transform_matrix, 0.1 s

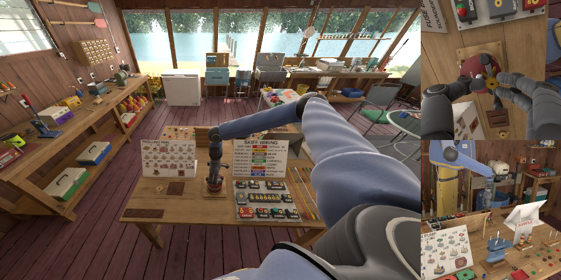R 649 -275 141, -1 0 -100, -80 60 0, 19, tips 0 -21 158, 15 19 159, -15 21 160. Base. Camera 137 -40 939, 72 -28 -63, -37 -93 0
matrix: -0.600 -0.800 -0.006 0.649 -0.800 0.600 -0.002 -0.275 0.005 0.004 -1.000 0.141; gripper: 0.019; thumb: 0.000 -0.021 0.158; index: 0.015 0.019 0.159; middle: -0.015 0.021 0.160
base: 0.000 0.000 0.000

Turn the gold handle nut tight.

matrix: -0.204 -0.979 -0.005 0.650 -0.979 0.204 -0.003 -0.274 0.004 0.005 -1.000 0.142; gripper: 0.021; thumb: 0.000 -0.023 0.158; index: 0.015 0.021 0.160
